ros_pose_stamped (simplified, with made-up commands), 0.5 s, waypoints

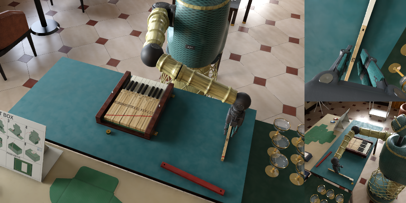R 653 324 863, 0 -1 -100, 7 100 -1, 26. Base. Camera 1642 158 2050, -66 -18 -73, -28 96 2
pose: {position: {x: 0.6525, y: 0.3239, z: 0.8629}, orientation: {x: 0.036, y: 0.999, z: -0.006, w: 0.001}}
gripper: {position: 0.0256}
base: {forward: 0.0000, left: 0.0000, turn_left: 0.000}

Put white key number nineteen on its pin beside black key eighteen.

pose: {position: {x: 0.6638, y: 0.3251, z: 0.8278}, orientation: {x: 0.040, y: 0.999, z: -0.006, w: 0.001}}
